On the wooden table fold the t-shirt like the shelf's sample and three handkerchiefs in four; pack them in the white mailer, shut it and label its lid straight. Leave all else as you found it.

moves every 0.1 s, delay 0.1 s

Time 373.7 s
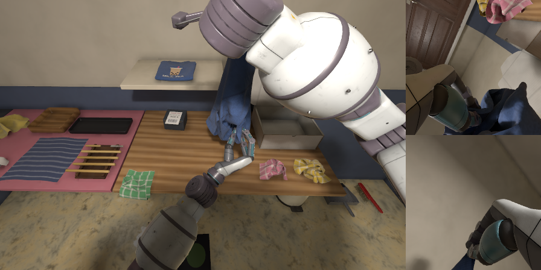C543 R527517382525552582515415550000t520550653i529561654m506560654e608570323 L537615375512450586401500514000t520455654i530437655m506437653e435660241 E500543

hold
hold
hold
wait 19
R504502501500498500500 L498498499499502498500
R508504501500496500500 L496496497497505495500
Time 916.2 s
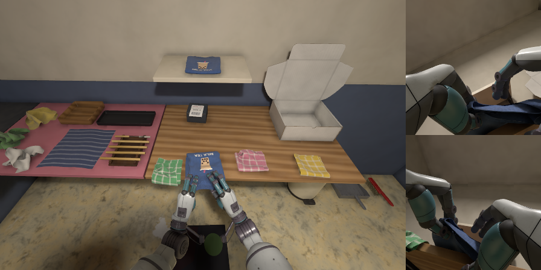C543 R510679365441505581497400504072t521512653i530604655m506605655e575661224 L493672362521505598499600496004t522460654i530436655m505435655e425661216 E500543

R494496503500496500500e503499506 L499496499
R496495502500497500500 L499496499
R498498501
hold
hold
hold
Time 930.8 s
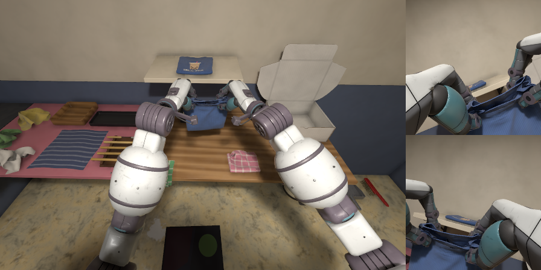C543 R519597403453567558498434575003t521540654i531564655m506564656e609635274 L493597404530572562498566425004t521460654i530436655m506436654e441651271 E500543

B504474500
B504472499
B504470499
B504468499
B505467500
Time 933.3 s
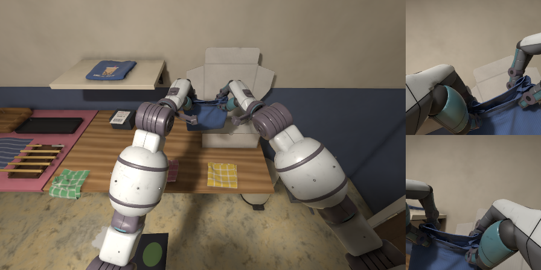C543 R519598403453567558498434575003t521540654i531564655m506564656e609635274 L493597404530572562498566425004t521460654i530436655m506436654e440651271 E500543

B505466499
B505467499
B504469499
B504471500
B504473499
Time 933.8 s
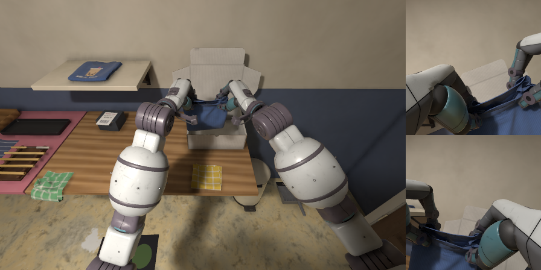C543 R519598403453567558498434575003t521540654i531564655m506564656e609635274 L493598404530572562498566425004t521460654i530436655m506436654e440651270 E500543

B504475499
B503477499
B503479500
B503481500
B502484500
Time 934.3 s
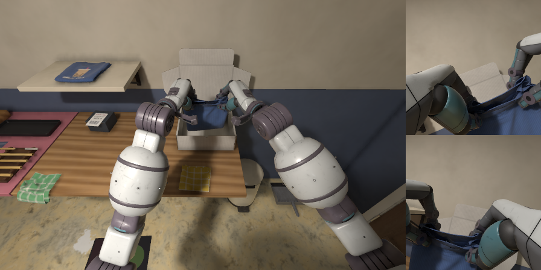C543 R519598403453567558498434575003t521540654i531564655m506564656e608635273 L493598404530572562498566425004t521460654i530436655m506436654e439651270 E500543

B502486500
B501489500
B501491500
B501494499
B501496500
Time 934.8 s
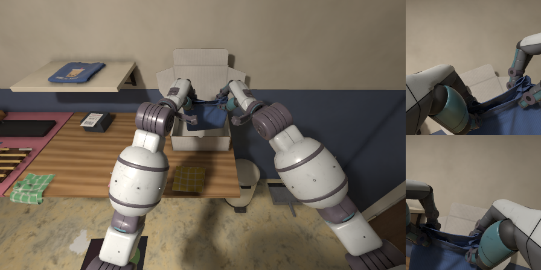C543 R519598403453567558498434575003t521540654i531564655m506564656e609635274 L493597404530572562498566425004t521460654i530436655m506436654e440651271 E500543

hold
hold
hold
hold
hold
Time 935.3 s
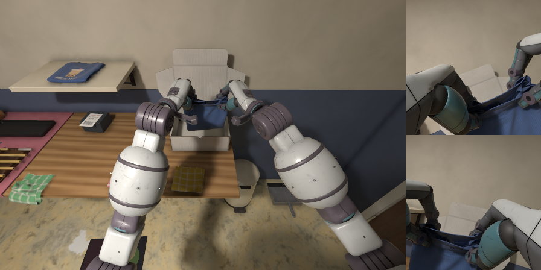C543 R519598403453567558498434575003t521540654i531564655m506564656e609635274 L493597404530572562498566425004t521460654i530436655m506436654e440651271 E500543

hold
hold
R500500501 L500500501
R499500504 L499500504e494498504
R498501509 L498501509e486495508
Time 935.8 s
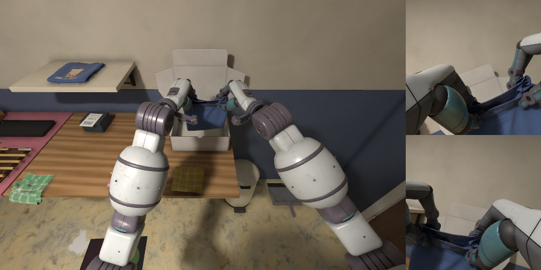C543 R519597404453567558498434575003t521540654i531564655m506564656e609635274 L493597404530572562498566425004t521460654i530436655m506436654e440651271 E500543

R496503516 L496502516e478491513
R496504521 L495502521e474487517
R495504523 L495501523e472485519
R496503523500499500500 L496502522e472484518
R496504522 L496502521501499500500e474484517
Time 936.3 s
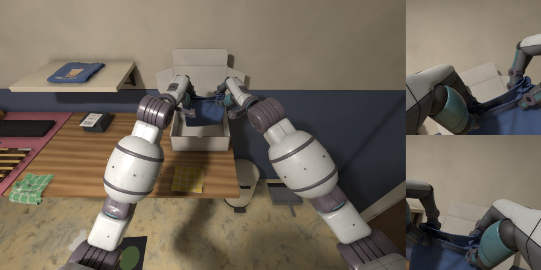C543 R517600414452567557498434575003t521540654i531564655m506564656e605633281 L491599414530572562498565424004t521460654i530436655m506436654e427644279 E500543

R497502522 L495501522
R496504522 L495502522
R495503523 L495502522
R495503523 L496502522
R496503522 L495502522
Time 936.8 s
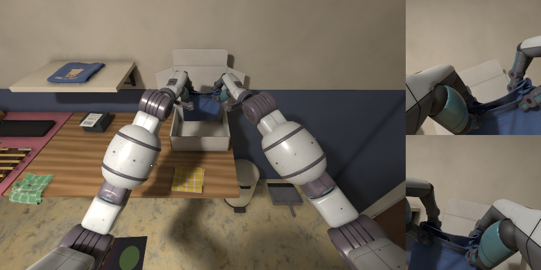C543 R514601426452567557497434575003t521540654i531564655m506564656e601629289 L489600426529572563499566425004t521460654i530436655m506436654e423639287 E500543

R496503522 L495502521
R496503522500499500500 L495502521500499500500
R496504522 L496503522
R497504522501500500500 L497504522
R498507521 L498506521501500500500
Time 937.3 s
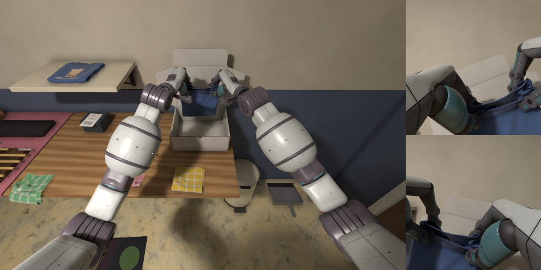C543 R512603438451567557497434575003t521540654i531564655m506564656e596625296 L486601438529572563499566425004t521460654i530436655m506436654e424635293 E500543

R499509521501500500500 L499508520
R500510520501500500500 L500509520502500500500
R500510520502500500500 L500510520
R500511520 L500511520
R500511520 L500509520501500500500
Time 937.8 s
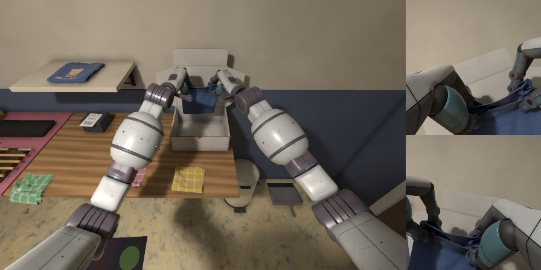C543 R512608449451565558496432573003t521540654i531564655m506564656e593621301 L486606448529571564499567426004t521460654i530436655m506436654e427631297 E500543

R500510520501500500500 L500509520502500500500
R500512520 L499511520
R500511520502501500500 L499511520501500500500
R500511520 L500509520502500500500
R500512518501500500500 L500512518
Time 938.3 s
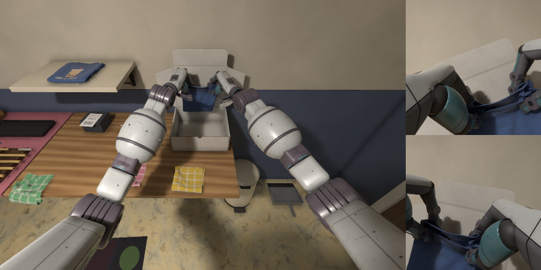C543 R512614460451564560497431572003t521540654i531564655m506564656e589617307 L486612459529569566499569428004t521460654i530436655m506436654e430627302 E500543

R500513516 L500512516
R501516512 L499515512
R500520508 L499520507
R500523505 L499523505
R500522504 L500522504
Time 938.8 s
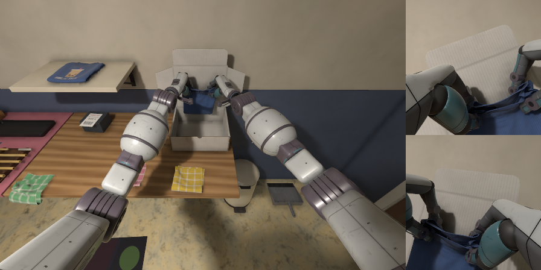C543 R512623465451564560497430572003t521540654i531564655m506564656e587613311 L486621465529569566499570428004t521460654i530436655m506436654e432626304 E500543

R501522503 L501522503
R501522503 L501523503
R500523502 L500523502
R500523501 L499523500
R499522498 L500522497
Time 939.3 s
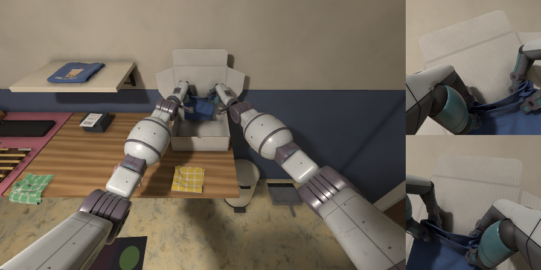C543 R512634467451564560497430572003t521540654i531564655m506564656e585612312 L486631467529569566499570428004t521460654i530436655m506436654e434626304 E500543

R500520494499500500500 L500520494499500500500
R500518489497500499500 L500517489497500500500
R501515487495500500500 L500515485495500500500e494509490
R500513485494500500500 L500514483494500500500e492508489
R500514484494500500500 L500514484494500500500e493508490
